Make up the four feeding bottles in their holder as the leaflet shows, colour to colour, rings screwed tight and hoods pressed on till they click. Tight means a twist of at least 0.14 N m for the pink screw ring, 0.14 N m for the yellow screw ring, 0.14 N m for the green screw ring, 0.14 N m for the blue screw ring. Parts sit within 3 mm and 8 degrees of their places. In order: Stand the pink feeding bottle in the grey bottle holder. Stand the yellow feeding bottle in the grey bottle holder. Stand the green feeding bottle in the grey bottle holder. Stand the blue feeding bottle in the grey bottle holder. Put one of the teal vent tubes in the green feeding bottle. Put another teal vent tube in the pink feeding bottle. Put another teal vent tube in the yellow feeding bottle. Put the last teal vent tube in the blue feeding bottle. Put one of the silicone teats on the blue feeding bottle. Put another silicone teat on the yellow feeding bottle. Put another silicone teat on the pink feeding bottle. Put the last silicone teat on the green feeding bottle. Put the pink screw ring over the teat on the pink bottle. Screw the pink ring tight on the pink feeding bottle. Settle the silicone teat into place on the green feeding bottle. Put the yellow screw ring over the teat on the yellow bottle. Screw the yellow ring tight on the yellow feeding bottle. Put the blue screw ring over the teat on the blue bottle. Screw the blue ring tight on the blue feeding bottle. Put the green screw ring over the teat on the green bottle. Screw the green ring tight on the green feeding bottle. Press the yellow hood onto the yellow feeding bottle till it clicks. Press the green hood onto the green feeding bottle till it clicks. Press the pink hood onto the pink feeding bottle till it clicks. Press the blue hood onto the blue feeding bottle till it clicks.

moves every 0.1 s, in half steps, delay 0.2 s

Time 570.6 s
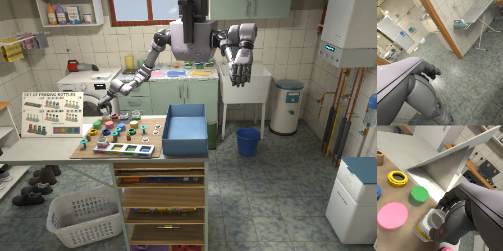C528 R350694666500600500401500486038t515519625i523572626m505572626r489540566l473538559e411650744 L556598536500600500536500593096t515512623i526395624m505394625r484394622l460398603e570615605

Rt502519496i500495498m500493497r500500497
R499496502t501518496i499493498l500500497
R500480500t501518496i499491498m500491497r500500497
R501458498499498502500r500500497l500500498
R506428487499494502500l500500498
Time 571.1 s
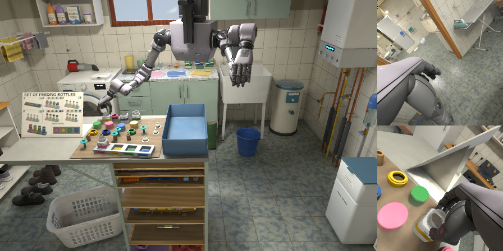C528 R351694666500600500401500486037t515521624i523572625m505572625r489540563l473538557e411650744 L556598536500600500536500593096t515512623i526395624m505394625r484394622l460398603e570615605

R512412471500486500500r500500497l500500498
R524420439501474498500
R537444413501462498500r500501497l500501498
R546472394500454500500
R545494391500454500500
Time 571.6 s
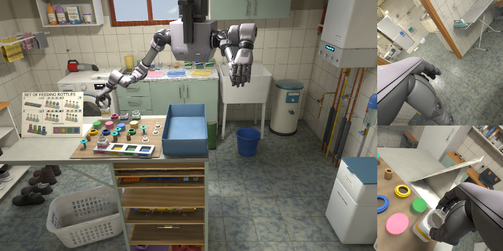C528 R356675654500600500405500468037t515521624i523572625m505572625r488541558l473538554e407649737 L556598536500600500536500593096t515512623i526395624m505394625r484394622l460398603e570615605

R548502386500452500500r500501499l500501498
R548502386500450500500
R548502388500450500500
R548502388500450500500
R548502388497452500500
